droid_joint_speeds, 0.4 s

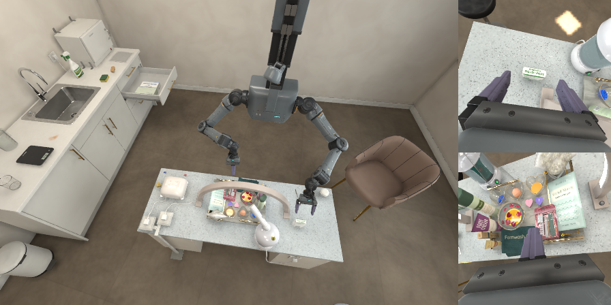R joints 25 42 -31 126 -84 -55 -50, 458 -188 939, 55 14 -82, 8 -99 -12, 0. L joints 53 49 -60 86 -51 -38 -76, 645 326 903, 57 3 -82, 6 -100 0, 94. Torso joints 444. Base. Camera 1195 -77 2246, -57 -11 -82, -19 98 0

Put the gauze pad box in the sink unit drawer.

[0.00, 0.01, 0.00, 0.00, 0.00, 0.00, 0.00, 1.00, -0.03, -0.08, -0.06, -0.16, 0.16, 0.02, -0.13, 0.00, 0.000, 0.000, 0.001, 0.000]
